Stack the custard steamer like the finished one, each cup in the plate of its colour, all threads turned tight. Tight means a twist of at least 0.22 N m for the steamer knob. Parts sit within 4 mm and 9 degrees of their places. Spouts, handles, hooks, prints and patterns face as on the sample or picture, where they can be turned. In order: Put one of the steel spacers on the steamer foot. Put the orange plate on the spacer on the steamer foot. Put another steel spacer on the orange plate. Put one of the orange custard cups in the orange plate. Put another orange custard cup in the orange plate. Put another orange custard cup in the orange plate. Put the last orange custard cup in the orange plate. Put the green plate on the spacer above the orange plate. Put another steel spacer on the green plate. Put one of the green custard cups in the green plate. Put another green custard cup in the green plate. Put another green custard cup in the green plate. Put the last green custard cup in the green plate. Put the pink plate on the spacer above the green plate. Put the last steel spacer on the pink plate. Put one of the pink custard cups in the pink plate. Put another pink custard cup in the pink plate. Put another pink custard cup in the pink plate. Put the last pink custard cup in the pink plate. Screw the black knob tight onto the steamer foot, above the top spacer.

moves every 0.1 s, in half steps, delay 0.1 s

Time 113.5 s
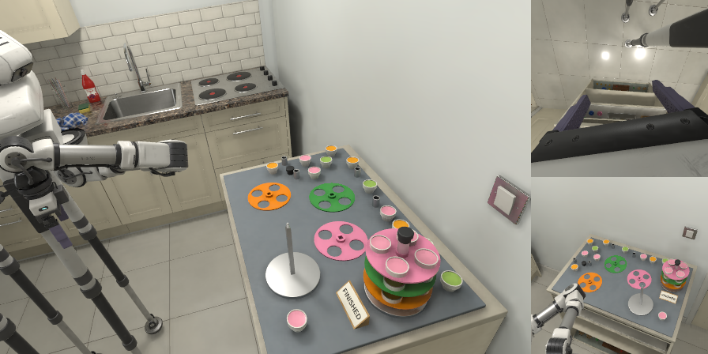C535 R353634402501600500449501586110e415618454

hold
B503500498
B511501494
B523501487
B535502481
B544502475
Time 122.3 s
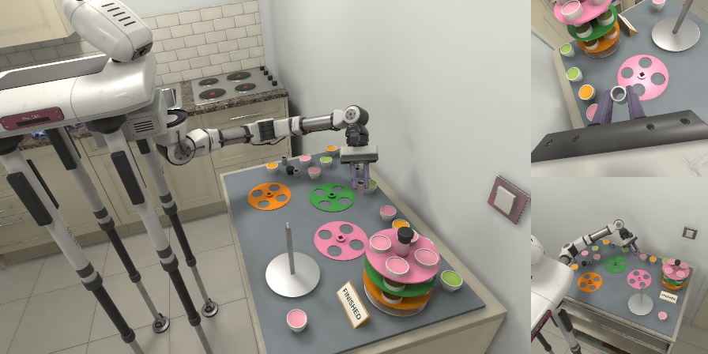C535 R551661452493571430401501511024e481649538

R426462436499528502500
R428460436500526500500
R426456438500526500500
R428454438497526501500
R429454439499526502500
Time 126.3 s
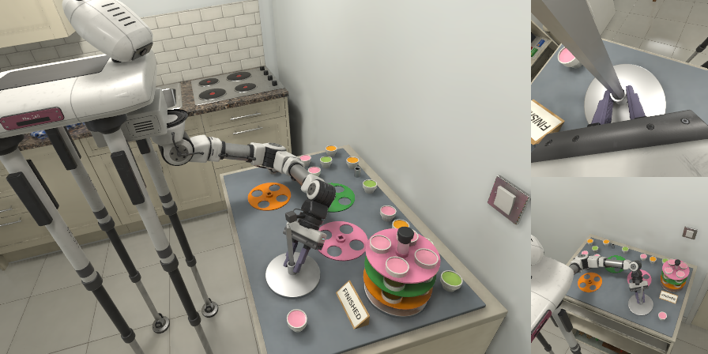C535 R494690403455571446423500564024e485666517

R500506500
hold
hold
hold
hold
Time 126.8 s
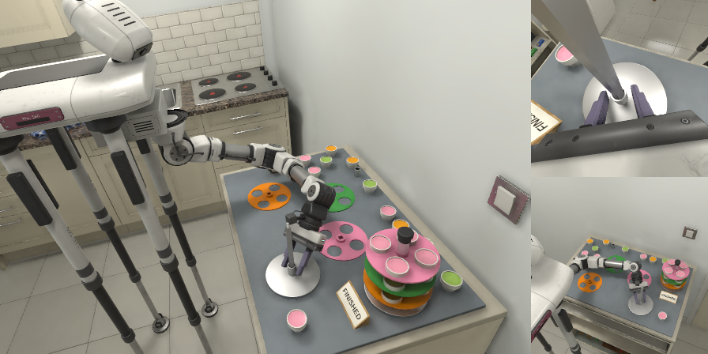C535 R494691403455571446423500564040e485666517

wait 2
R506492508
R515482520
R522468535
R528458549500500500504
R524456569
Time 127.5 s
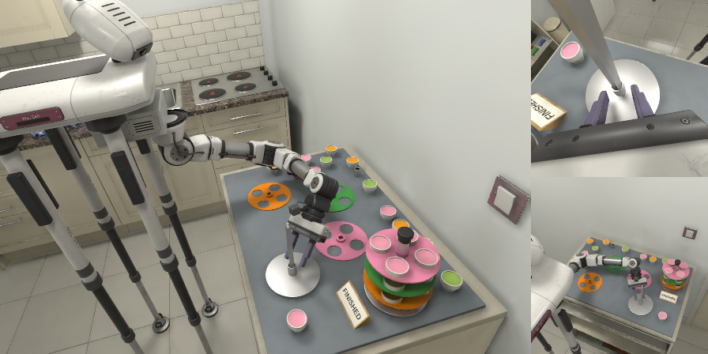C535 R497686409455571446423500564040e485664520

R516462581
R502476591e466506565
R487490597500500500500
R474500599
R466508598
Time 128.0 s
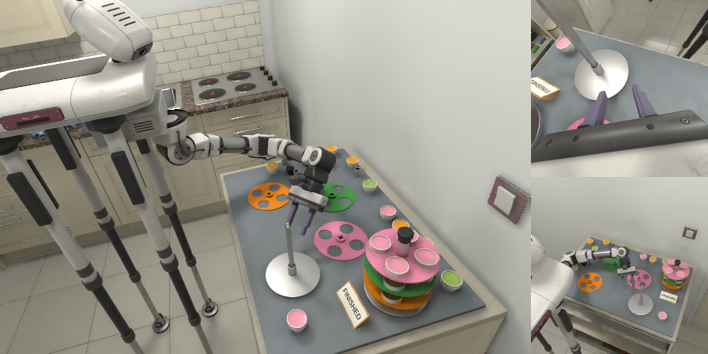C535 R498679433455571445423500564044e478663536

R462510597
R462506597
R463500599
R467496601
R471496600
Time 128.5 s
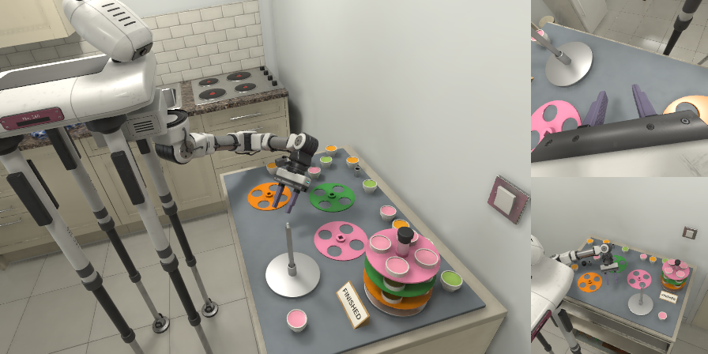C535 R488680463456571445423500563044e455668558

R473496601
R473502601e423478555
R471508600e422454559
R475514591e424454551
R477518577e435460538
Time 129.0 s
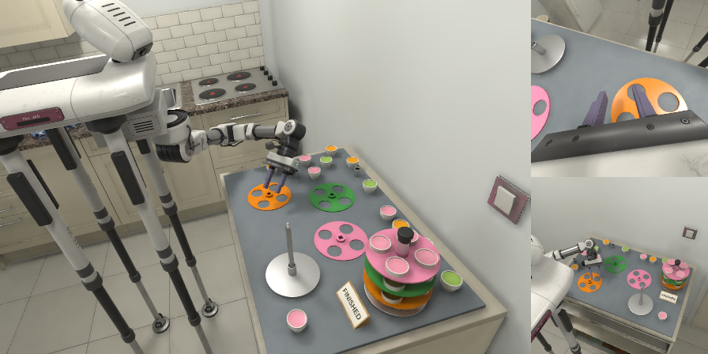C535 R481681488455571446423500564044e438663570

R484518556502498501500e453462527
R488514536e470476515
R494508517e485494506
Re497498501
hold
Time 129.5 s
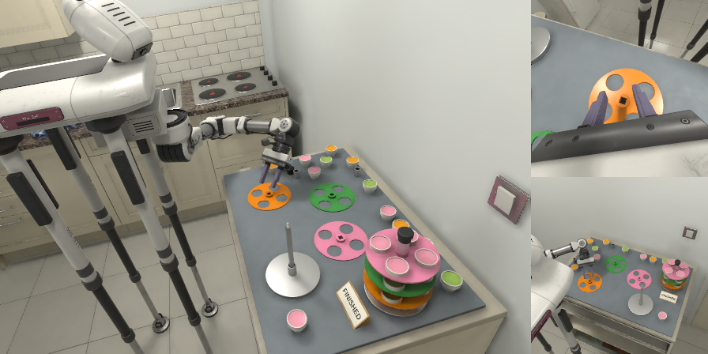C535 R478684498456571445422500563044e426656576

hold
R500516500
R501530498500502500500
R501534498
R500532500
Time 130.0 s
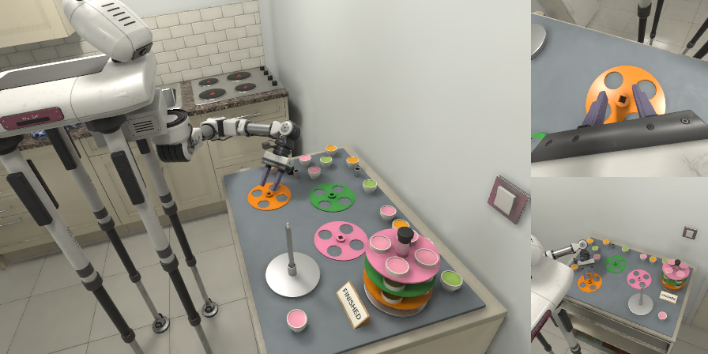C535 R478688498455571446423499564044e426658576

R500528500
R500520500500500500460
R500514500500500500460
R500510500500500500460
hold
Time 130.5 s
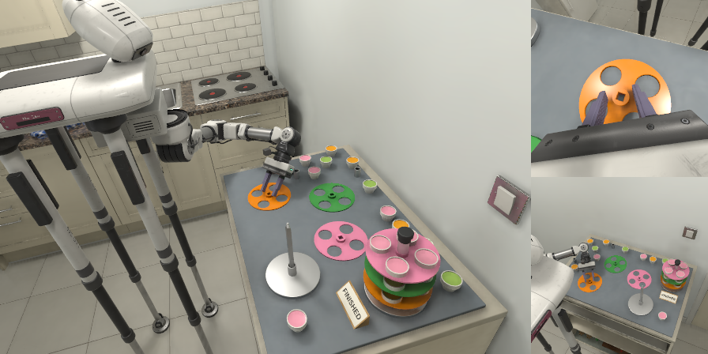C535 R478695498455571446423499564031e425661575

R502502501500498500469
hold
hold
R500500500
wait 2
R500486500
R501470498
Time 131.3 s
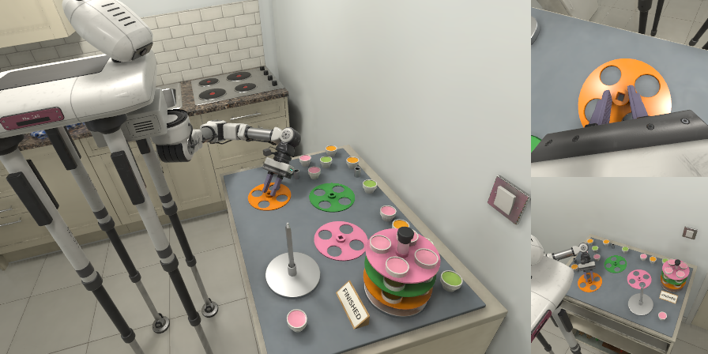C535 R478694498455571446422499563029e425661575

R500444494
R501422485
R504410468498502499500
R505410451
R508420431500504500500
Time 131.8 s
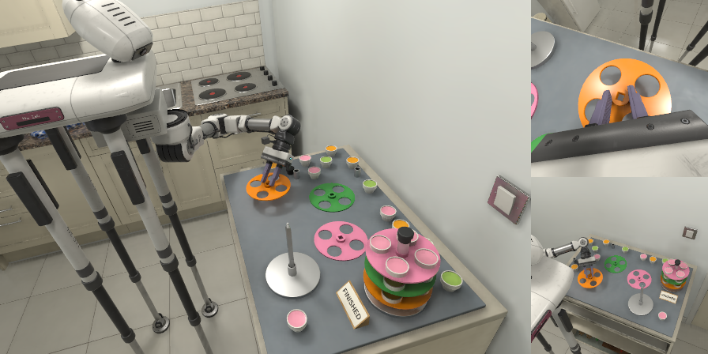C535 R478678495455571446423500563029e430654576

R510432417500504500500
R512444407499504502500e583464470
R513450403497504501500e583464464
R515452404498504499500e584464456
R515452404498504499500e581464451
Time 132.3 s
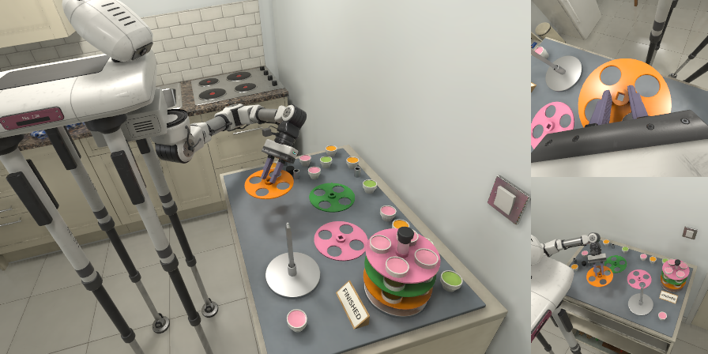C535 R481660472453571448425500567029e451643569

R517450404e580460442
R518448407500504500500e578458435
R518446407500504500500e574456429
R518448405498504499500e566460427
R519452403498504499500e562462419
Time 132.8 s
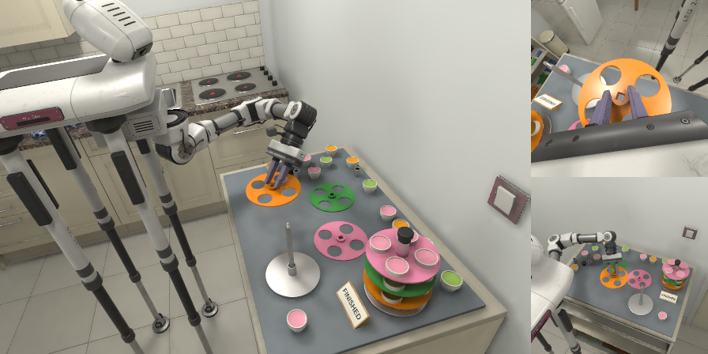C535 R485645443451571450429500570029e477629548

R520460401e558464414
R520472399500502500500e550468411
R521484397e545478407
R521498404498502499500e537488411
R519508418e526490426
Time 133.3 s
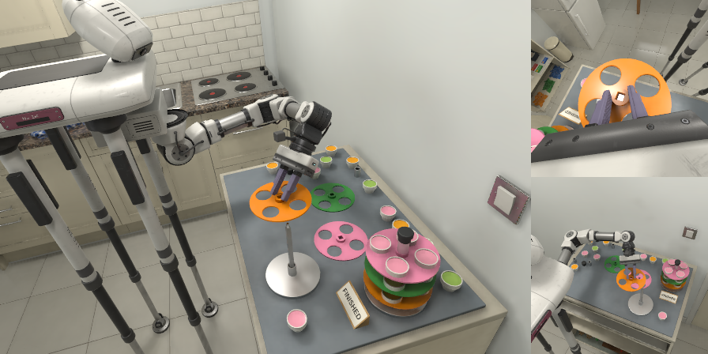C535 R490636418449571451431500572029e488622528

R513512441e518500445
R510510463e511502468
R506508483
hold
hold
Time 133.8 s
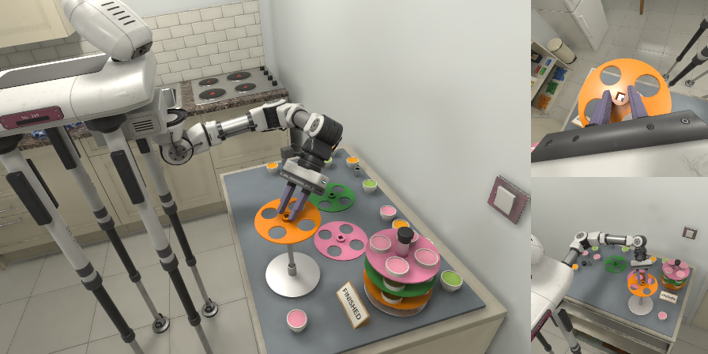C535 R493638403449570451431501573029e493621515

hold
R500510500502500501500
R500522500
R500528500
R499528502
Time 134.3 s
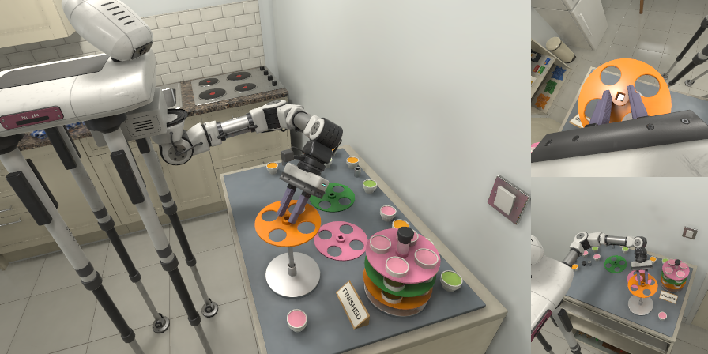C535 R493641403449571451431500573029e493623515

R499528502
R500532500
R500546500
R500560500
R500570500
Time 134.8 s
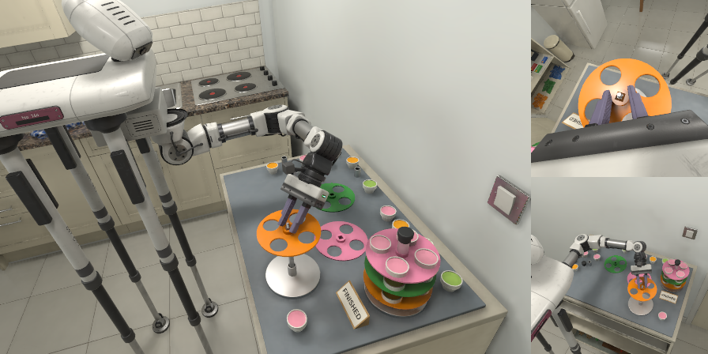C535 R493651403449571451431500572029e493628516

R500580500
R500582500
R500578500500502500500
R500566500
R500550500
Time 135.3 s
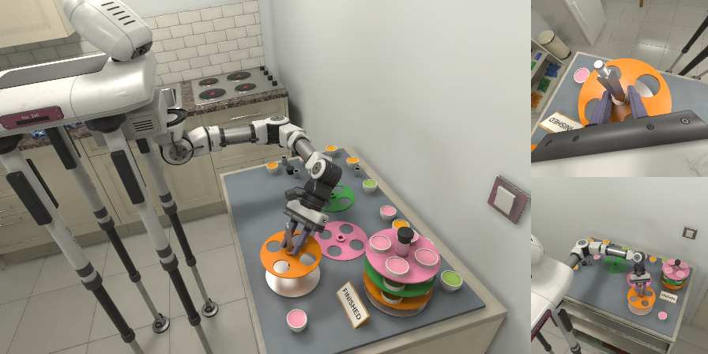C535 R493674403448571452432500573029e492641517

R502534501
R502524501
R500516500
R500512500500500500515
hold
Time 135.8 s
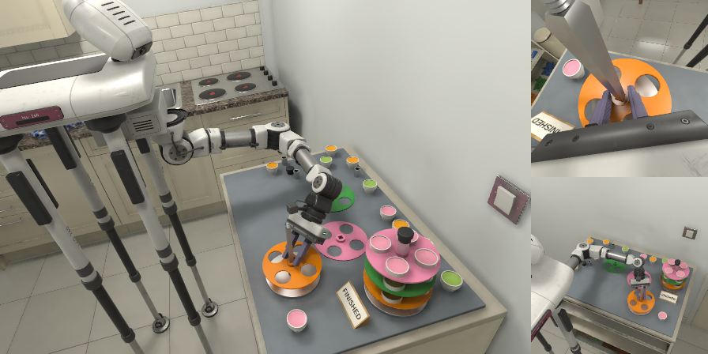C535 R493682403448571452432500573029e492644517

hold
hold
hold
hold
hold
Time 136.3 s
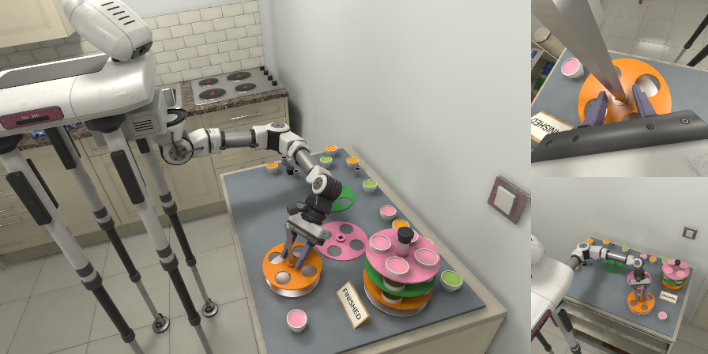C535 R493682403448571452432500573044e492645517

hold
R508500509
R517496518
R533492534500498500500
R546490551500498500496
R559490565500494500500
